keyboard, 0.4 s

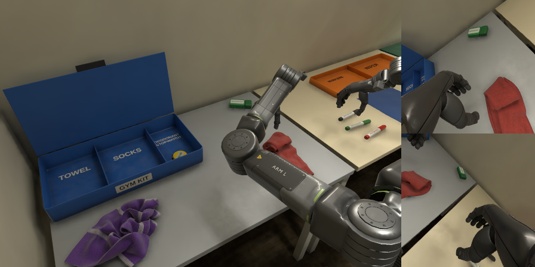R 564 623 890, 0 100 0, -64 0 77, 60, tips 15 9 124, 21 84 125, 4 84 125, -13 85 121, -28 86 109. L 239 636 821, 16 97 -21, 59 -26 -77, 51, tips 15 -14 124, 21 -80 125, 4 -80 126, -12 -81 121, -28 -83 109. Base. Camera 777, -2 64 77, 100 3 0

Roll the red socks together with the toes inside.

L> d39 f42 w41 k2 q1 l1
